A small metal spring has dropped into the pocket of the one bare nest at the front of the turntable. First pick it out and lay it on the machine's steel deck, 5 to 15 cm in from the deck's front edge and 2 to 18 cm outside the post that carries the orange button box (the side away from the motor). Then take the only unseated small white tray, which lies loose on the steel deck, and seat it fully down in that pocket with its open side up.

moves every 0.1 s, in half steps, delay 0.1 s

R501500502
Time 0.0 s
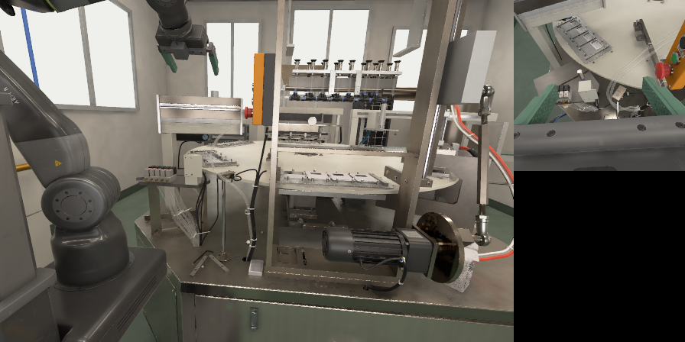C513 R455472431507552585599504489110e359451366

R501494502
R501480502e500482500
R500464500e500464500
R500456500e500456500
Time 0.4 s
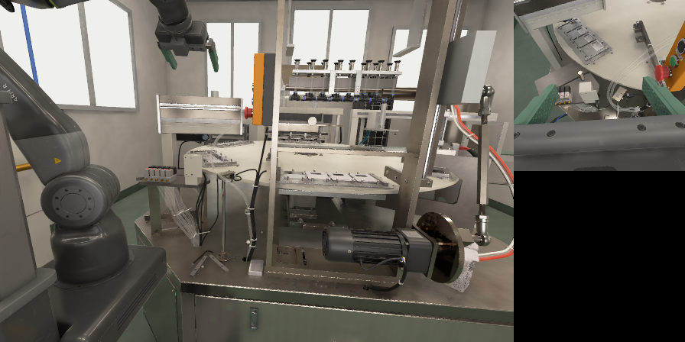C513 R455469431507552585599504489110e359450366

R501454502e500458500
R501456502e502458499
R501468502e500458500
R501486502e500474500
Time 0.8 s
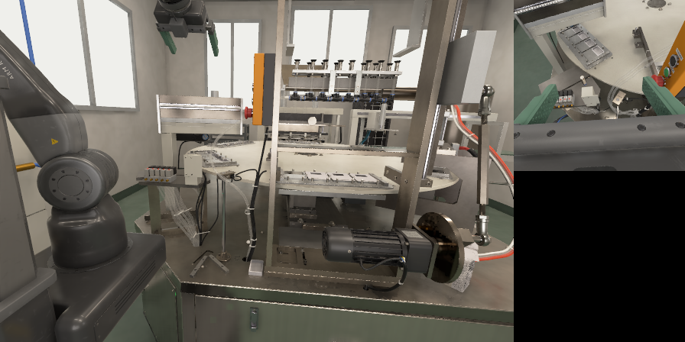C513 R455459431507552585599504489110e359440366

hold
hold
hold
hold
R500504508499492496496
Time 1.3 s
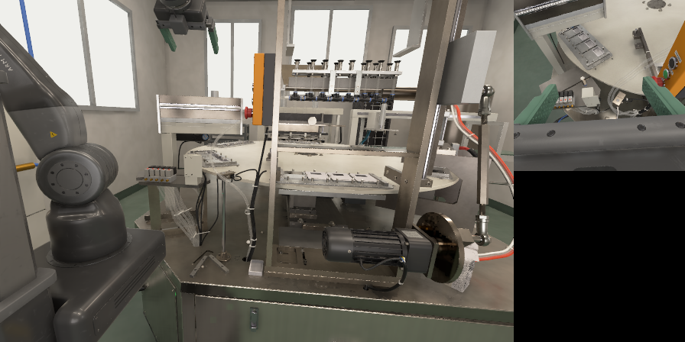C513 R455458431507552585599504489110e359437366

R498510517498484492489
R498514523497476490500
R495516526497468488481
R495520528496466486500
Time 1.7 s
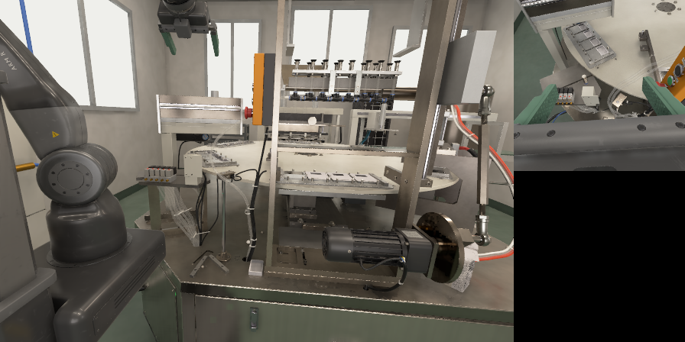C513 R455460434500553585600499500110e363435365

R496520530496466486492
R493520529496464486500
R495520528498464484492
R495520528498466486500
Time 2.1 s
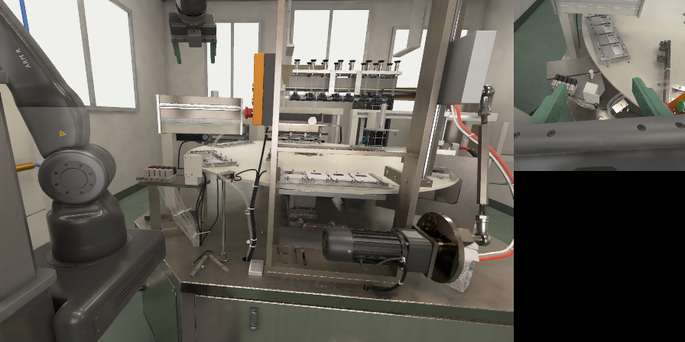C513 R454465440484556581596490526084e373431365

R495520526496466486492
R495520526496464486500
R497520526498464486493
R497522526498466486500
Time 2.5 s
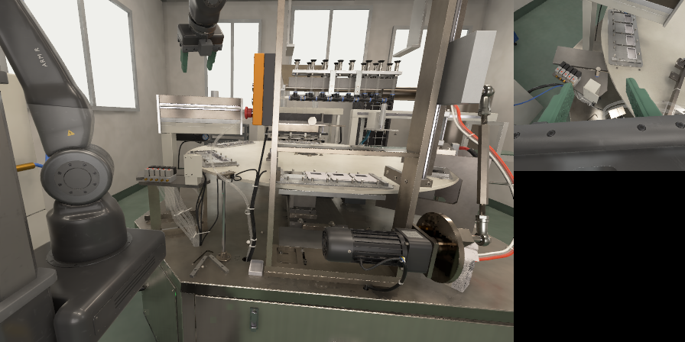C513 R453469446469561573584480551068e384429367

R495520526498466486492
R494520524496466486500
R496522524498466486495
R498522523498464486500
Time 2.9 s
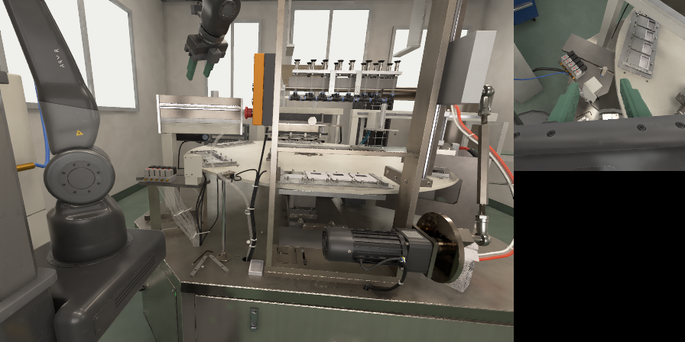C513 R452474451458566563565474571053e394427371

R496522524498464486500
R498522525498466486500
R498522525498466486500
R500522523498466486500
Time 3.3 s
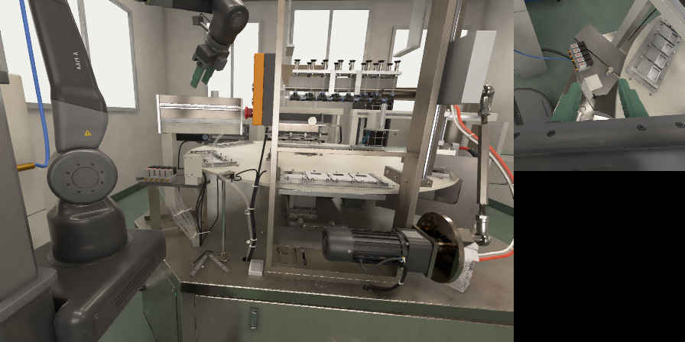C513 R452479457450571549540469586048e403426377

R500522523498464486500
R502522522496464486500
R504520524498466486500
R504522524498466486500
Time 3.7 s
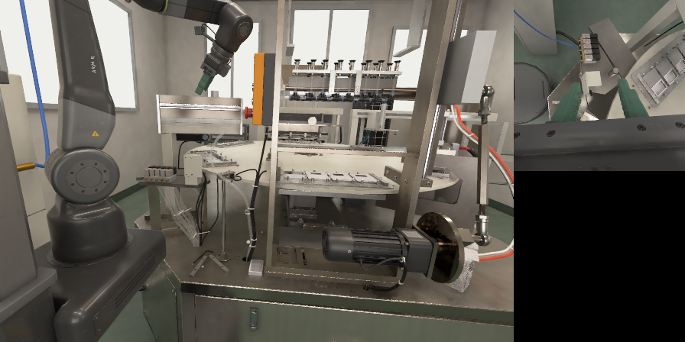C513 R452484462447578534512468594048e410426384

R506522521498464486500
R508522523499464488500
R510522522499466488500
R512522522499466488500
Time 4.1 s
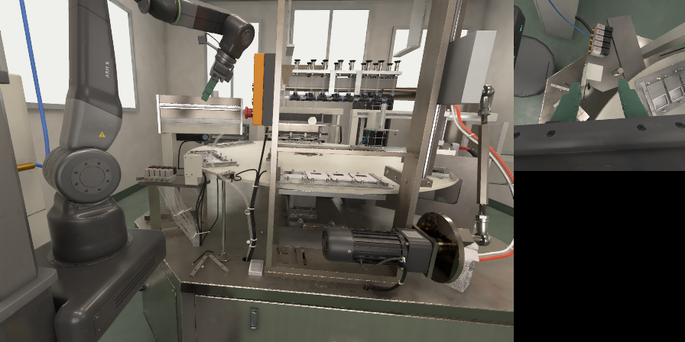C513 R454489467448583518483469594048e416428393

R512524522497464488500
R516524521497464488500
R518524522499464488500
R520524521499464490500
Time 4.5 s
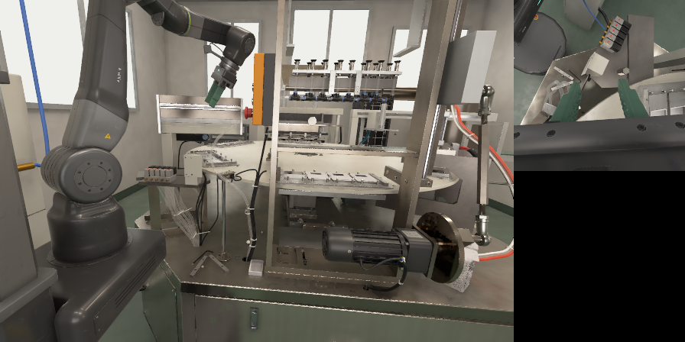C513 R457494472452588503456473586048e421430403

R520524520499464490500
R522524519499464488500
R524524519497464488500
R524524519497464490500
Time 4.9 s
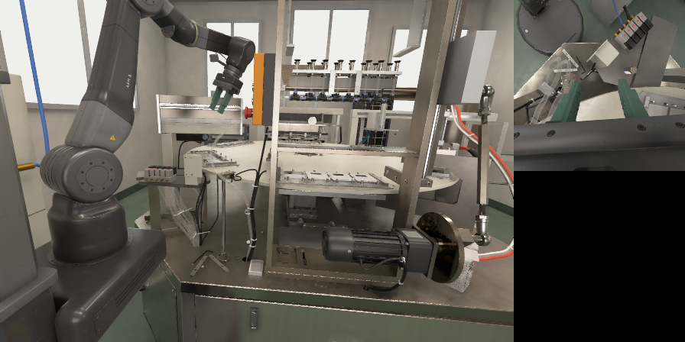C513 R463499477461592490432479570048e425434412

R526524518497464490500
R527524518497464490500
R529526515497464490500
R532526512498464492500
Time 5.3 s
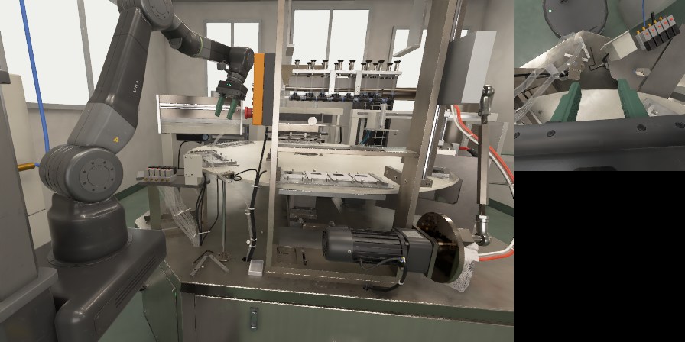C513 R469505481472594479414485549048e428438422

R534524510498462492500
R536526509497462490500
R537528507497464490500
R539526506498464492500
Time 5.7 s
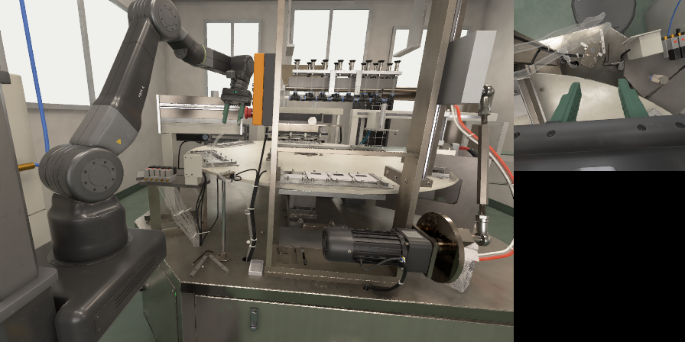C513 R477511484485594470403492523048e430442429

R538526504498464492500
R539528506498462492500
R541528506496462493500
R541526506496464493500
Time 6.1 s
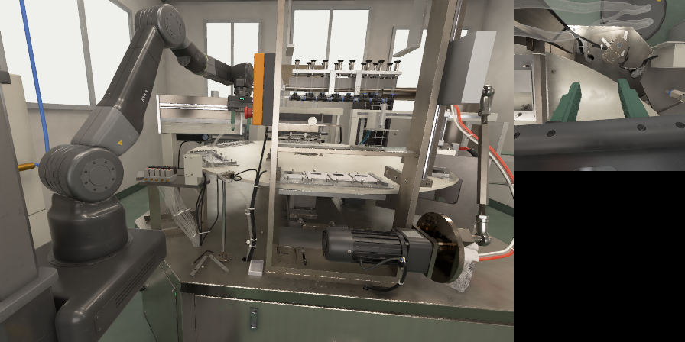C513 R486517486499594466400497495048e432445433

R543526505496464493500
R543526505496462493500
R543526505498462492500
R543526505498464492500
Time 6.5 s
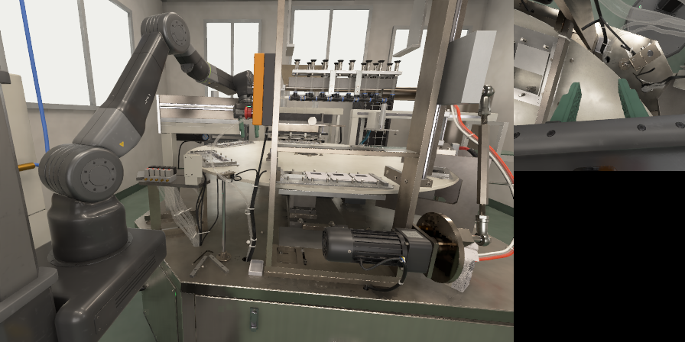C513 R495524488513593465405501468048e434448437

R543526507496464493500
R544526509496462493500
R544524509496462493500
R546522508496464493500
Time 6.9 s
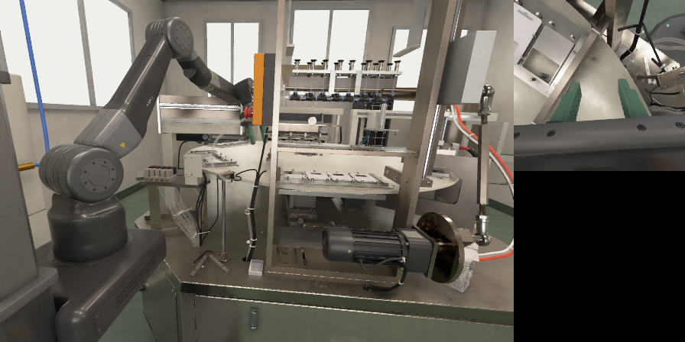C513 R505530490527591468418504442048e436450438

R546524510497464495500
R548524510497462495500
R548522510497462495500
R551522511495462495500
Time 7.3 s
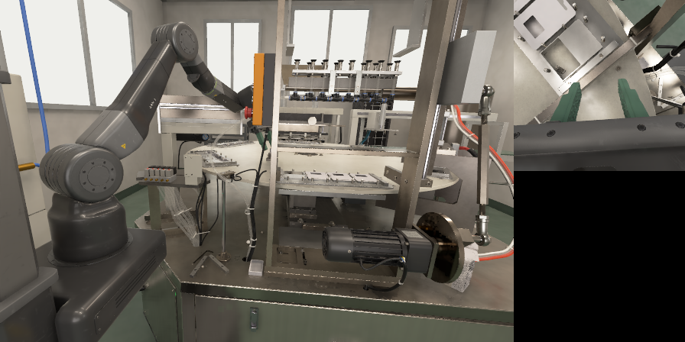C513 R516535492539588474438505422048e439452440

R553524513495462495500
R553524513497464495500
R553526513497464495500
R551530513495464497500
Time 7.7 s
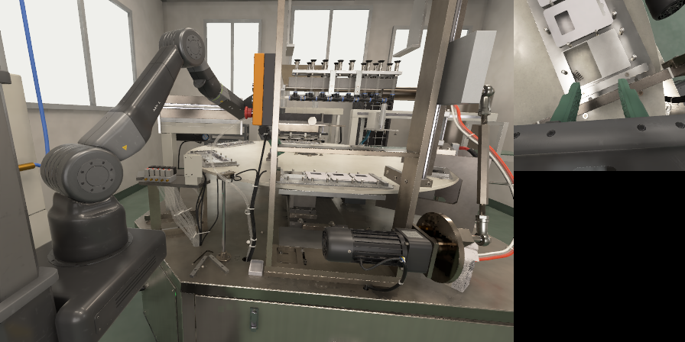C513 R528541495548586483462503407048e444456441

R547532512495466497500
R534528510498474499500
R520518505499484498500
R507508502499492498500
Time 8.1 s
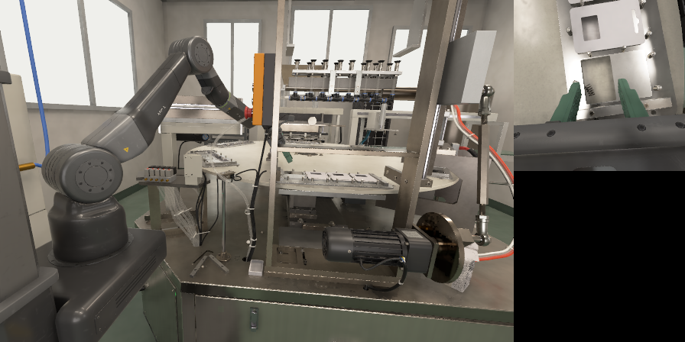C513 R538548498552585492486500401048e449460443

R500500500
hold
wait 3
R497496497
R495496497
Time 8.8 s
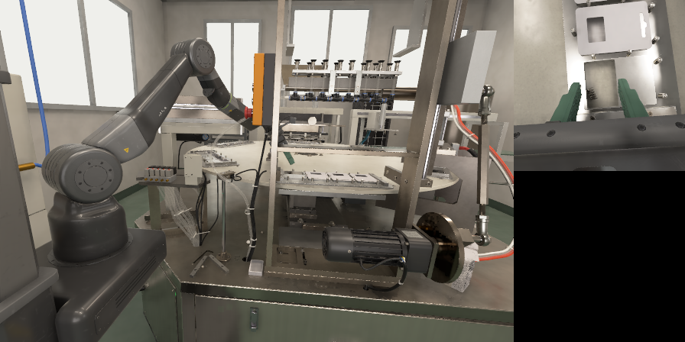C513 R540549499553585494489499401048e450461443

R495496497
hold
hold
R499506502502498499460
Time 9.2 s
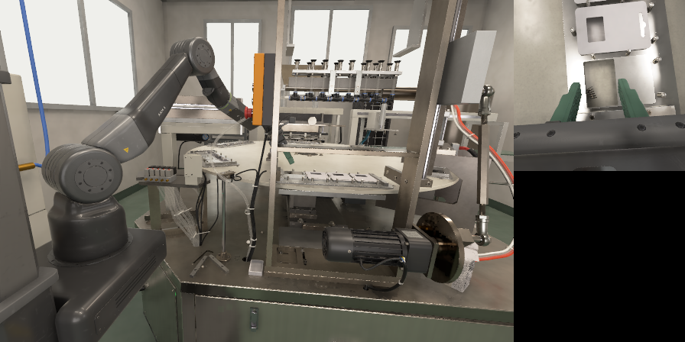C513 R539549499553585494489500401048e450461443

R497514505502498499460
R496518507499498498460
R496518509
R496518509499500498465
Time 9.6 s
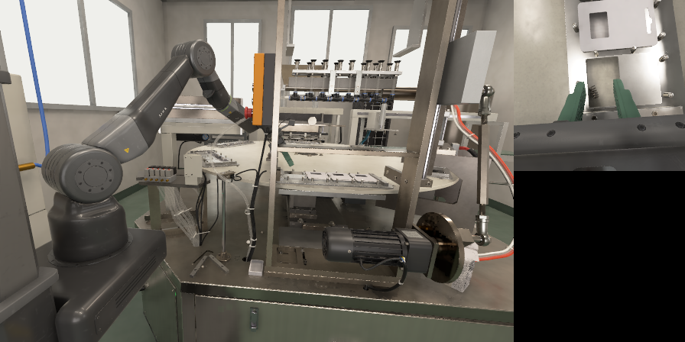C513 R539552500553584495491500400025e450462444

R496518507
R497518505502498499500
R499518502
R498518499
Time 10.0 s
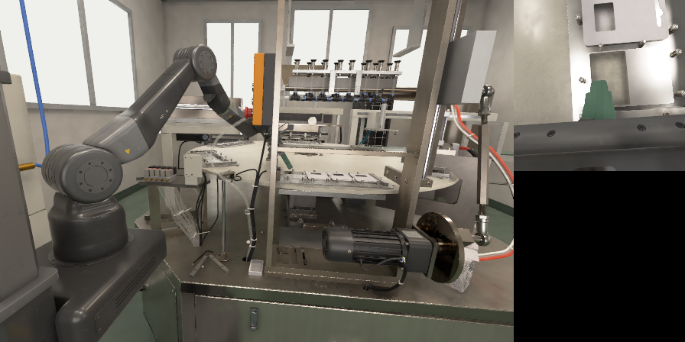C513 R539557502554584496492500400000e451464446

R497516497
R496508493
R495502489
R494502485
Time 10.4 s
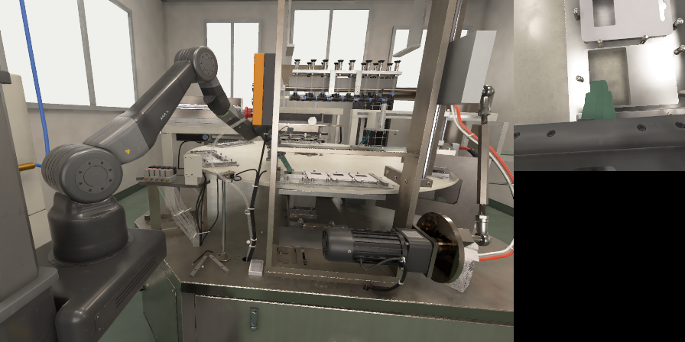C513 R539559502554584496492501400000e452465447

R493502483
R493502481
R491502484
R493502488
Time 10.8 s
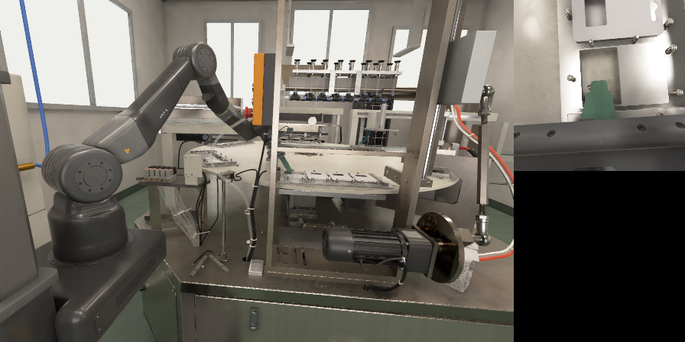C513 R538559499554584496492501400000e451463445

R495504491
hold
hold
R499500496
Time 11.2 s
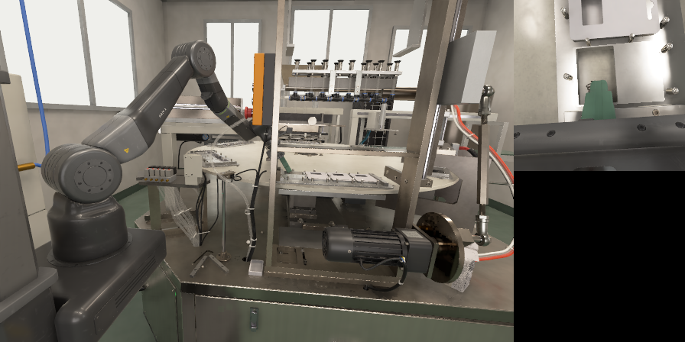C513 R537559498554584496492501400000e451462444

R499494498
R504494514
R506496529
R504502524
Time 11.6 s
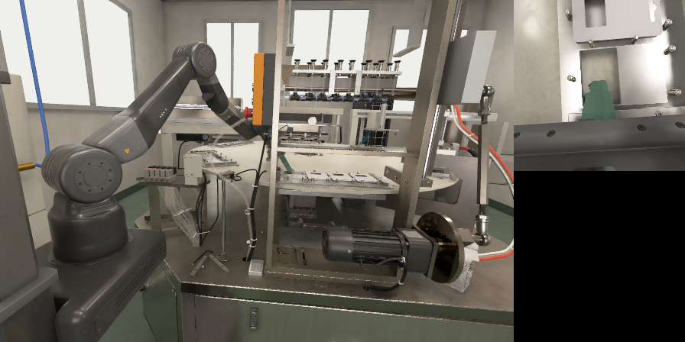C513 R538559499554584496492500400000e451463445

R500506506
R500504492
R501500487
R500502484
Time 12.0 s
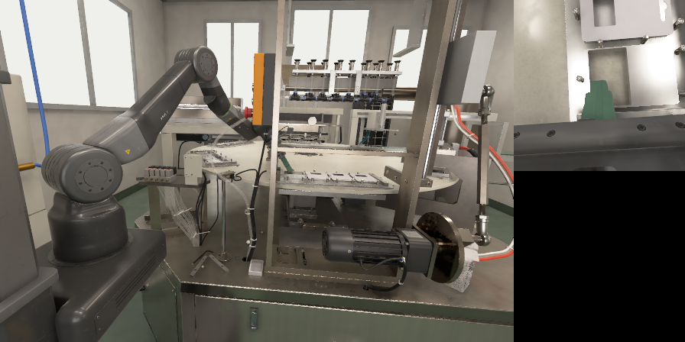C513 R539559502554584496492501400000e452465447

R500502484
R500502484
R498502484
R498502486
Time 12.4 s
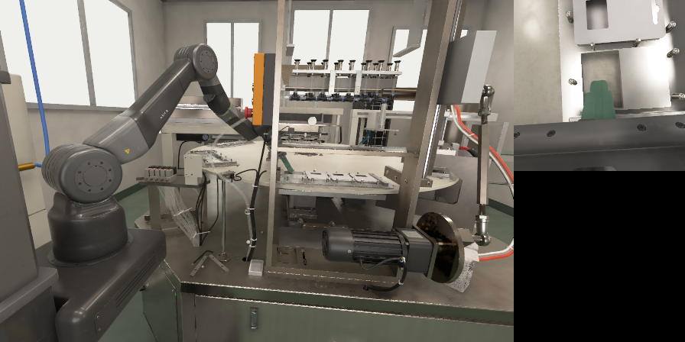C513 R540559499554584496492501400000e452464445

R499502490
hold
hold
R498496494
R499492496500500500530
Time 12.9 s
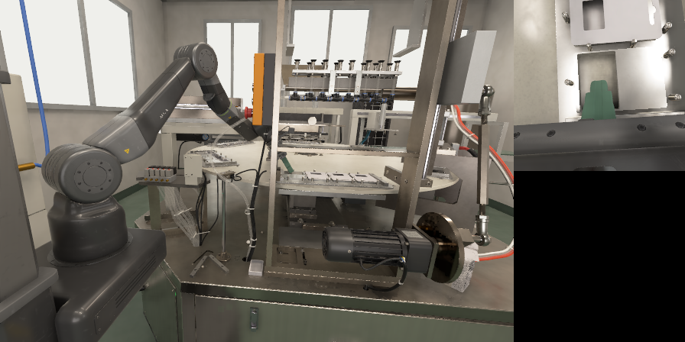C513 R540559498554584496492501400000e452463445

R498484499
R494478502
R494480502
R496486499
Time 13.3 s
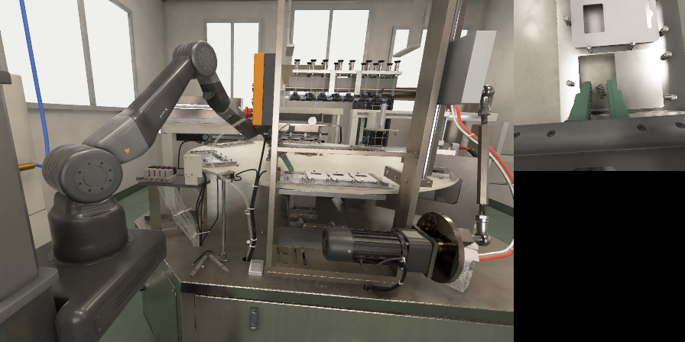C513 R539557498554584496492501400029e451462444

hold
hold
hold
R498500499499494502488
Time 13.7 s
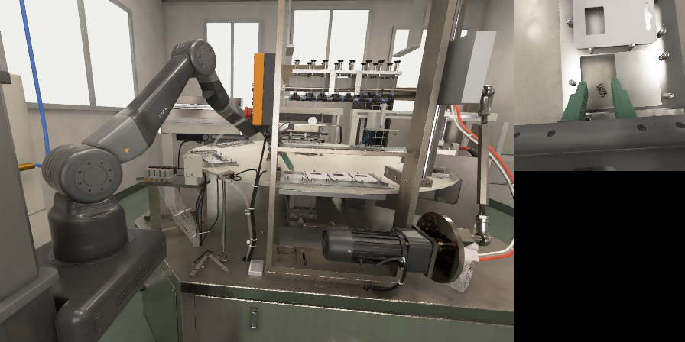C513 R539555498554584496492501400030e451462444

R498502499500486506500
R499502498498480509500
R499502498499474511500
R500504500499472513500
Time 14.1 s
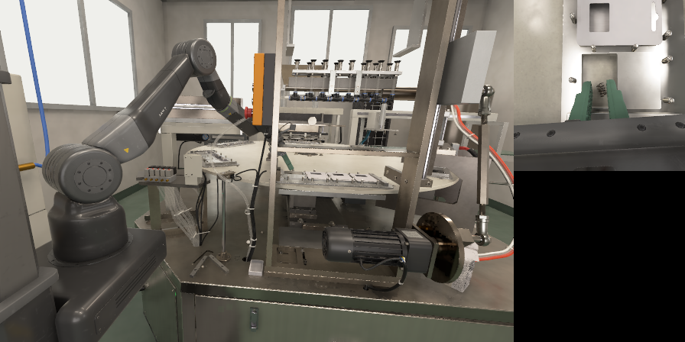C513 R539556498551586500501499400018e451461442

R498504499499472513500
R498504499499478511500
R498504499500486508500
R498512499499492504500
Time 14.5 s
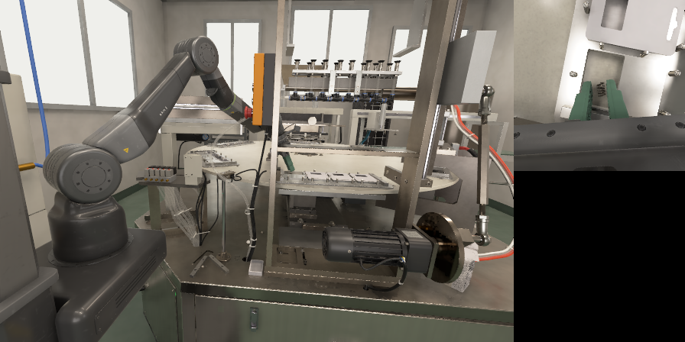C513 R539557498542590508520499402018e453461440

R498516499
R498518499
R497516497
hold
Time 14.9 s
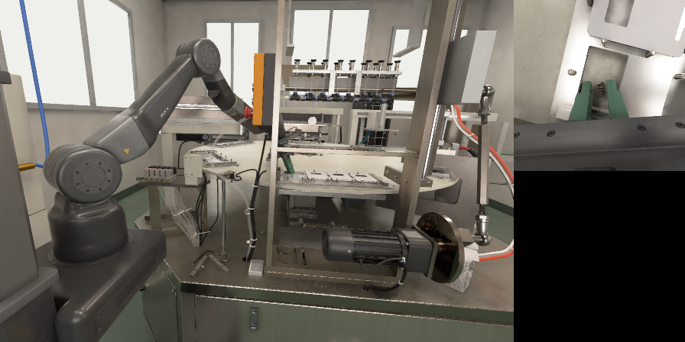C513 R539561498540591509524499403018e455462441

hold
R498498499
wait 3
R499498498500500500497
hold
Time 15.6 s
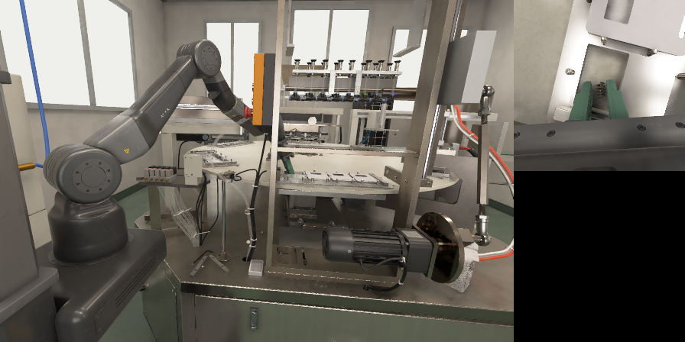C513 R539562498540591509524499403018e455463441

hold
hold
R498498499500500500497
hold
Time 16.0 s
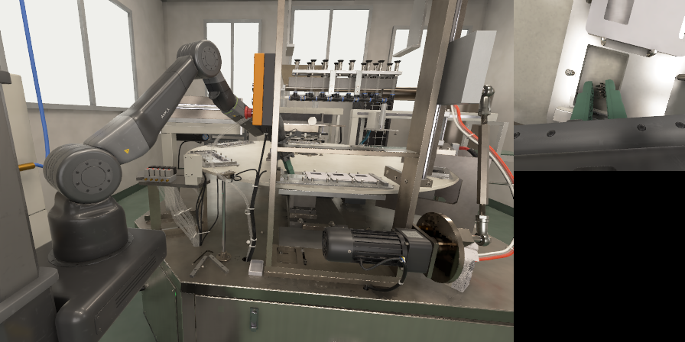C513 R540562498540591509524499403015e455463441

R498498499500500500497
hold
hold
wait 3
R497480497
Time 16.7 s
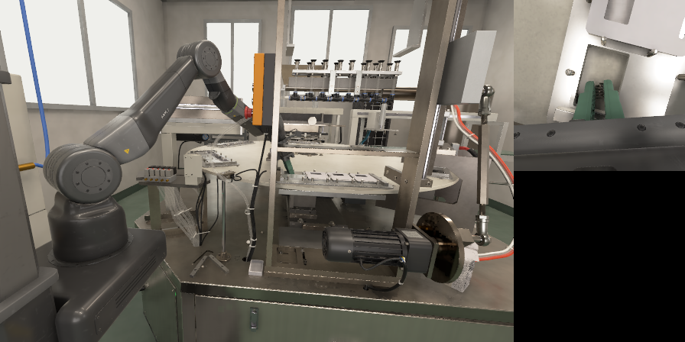C513 R540563498539591509524499403011e455463441

R495464497
R493456496502506499500
R486456495502514499500
R475450492502522499500
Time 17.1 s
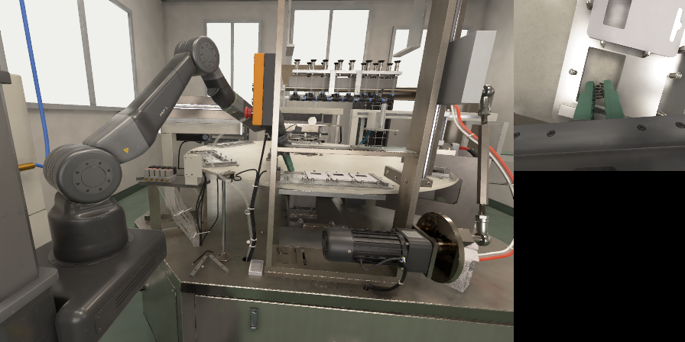C513 R539557498540591509522500402011e454460440

R466444490502530501500
R458444489502536501500
R449452489502538501500
R439460489502538501500
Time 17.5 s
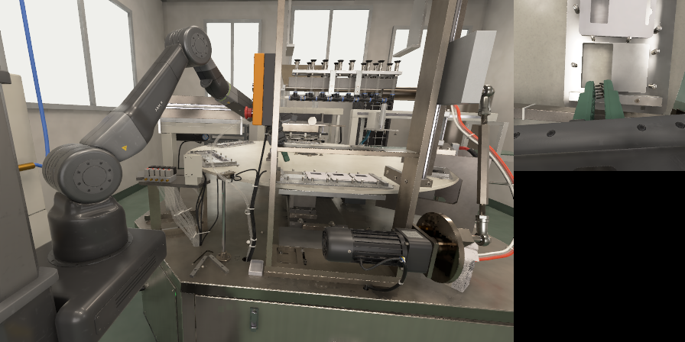C513 R533546496540591502501502400011e448455437

R433468489502536501500
R427476489503536503500
R425478489503538503500
R424478487503538503500
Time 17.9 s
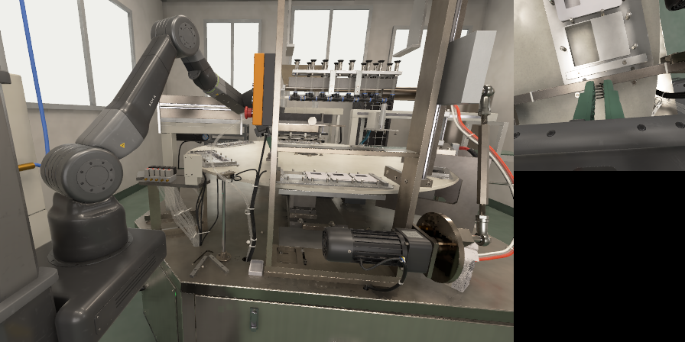C513 R518539494538592493473504404011e439449435

R422480488503536503500
R422482486503536505500
R423484483502538506500
R426482480503538505500
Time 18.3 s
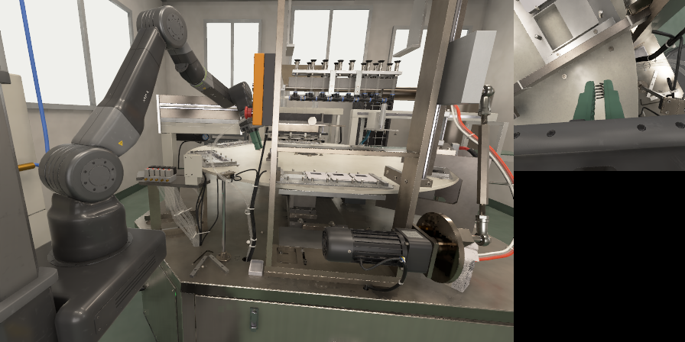C513 R502535492533593485447505415011e432445433

R426484478503536505500
R427486474503536505500
R429488474506536507500
R430488471506536507500
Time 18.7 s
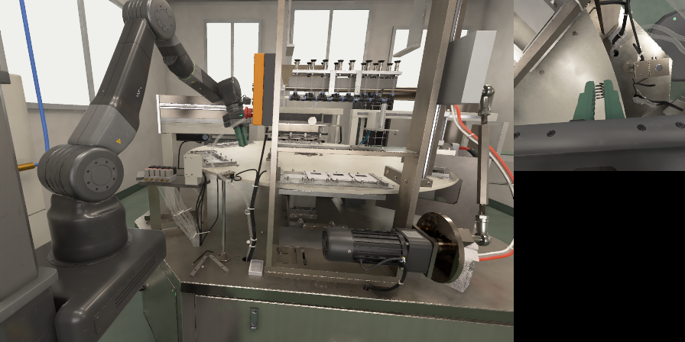C513 R486531488524595480426505433011e425441428

R432488469504536507500
R433490468505536505500
R435492468505538505500
R437492467506538507500
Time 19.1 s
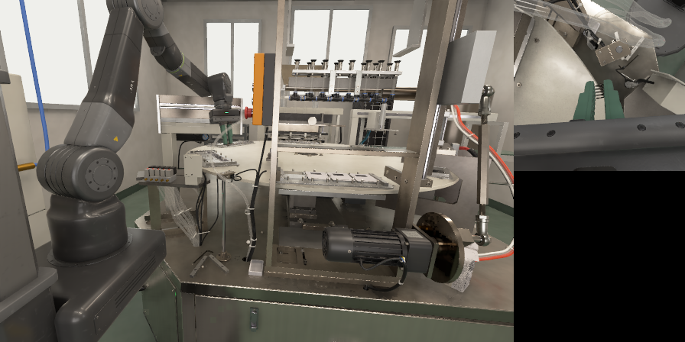C513 R471529482515597478410504456011e420436421

R439494467505536509500
R443496464504536507500
R446498461504536507500
R452500459506536507500
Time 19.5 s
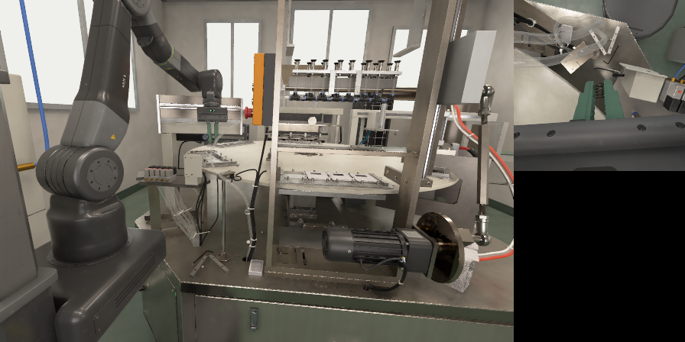C513 R458528475504598480401501484011e415432413

R458502458506536507500
R461506455504536507500
R465510454504536507500
R469516454505536509500
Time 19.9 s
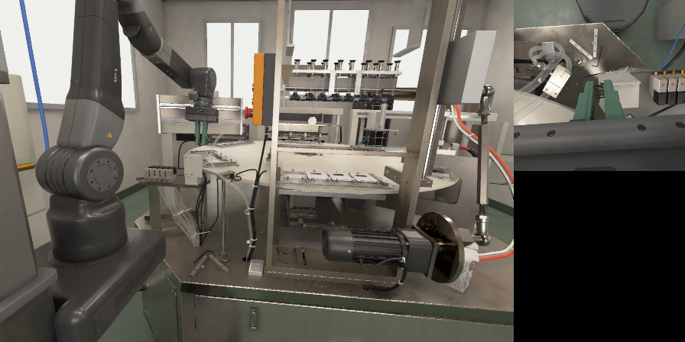C513 R448529465494599484401496511011e412429403

R474520457505536509500
R478524458502536508500
R481528460502536508500
R486532462503536510500
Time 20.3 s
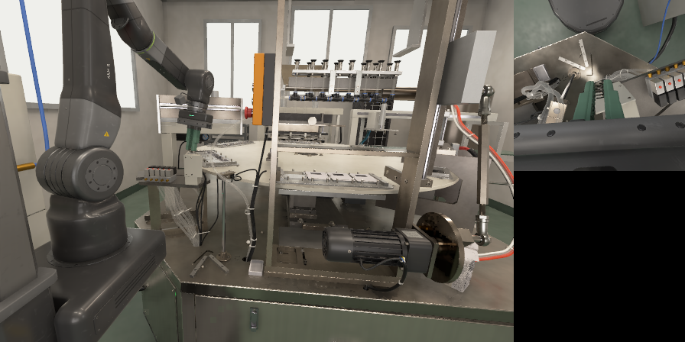C513 R443534456484598490408489538011e410428395

R488536464503536510500
R489538466502536508500
R491540467502536508500
R494542471503536510500
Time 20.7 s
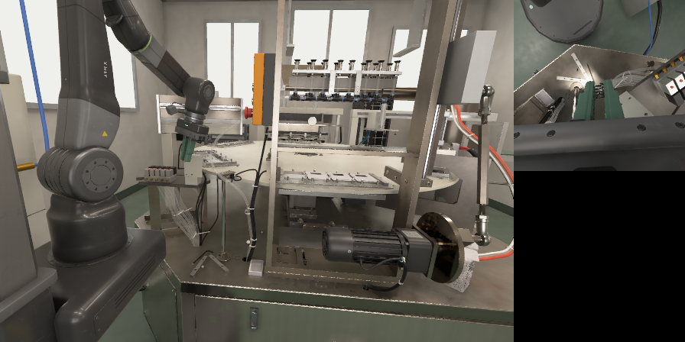C513 R440542448476597497423483561011e410427391

R497544472503534510500
R497544472501534510500
R497544472500536508500
R500546475500536508500
